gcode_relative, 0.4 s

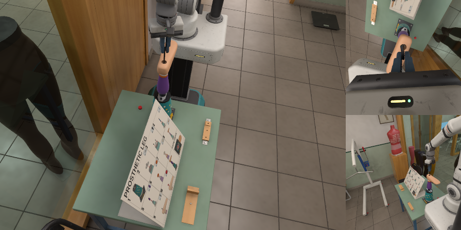R 381 -19 453, 0 0 -100, 41 -91 0, 7. Base. Camera 1109 108 1105, -56 -5 -82, -19 98 6

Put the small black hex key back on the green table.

G91 G1 X0.0 Y0.0 Z2.9 A0.0 B0.0 C0.0 S20.2
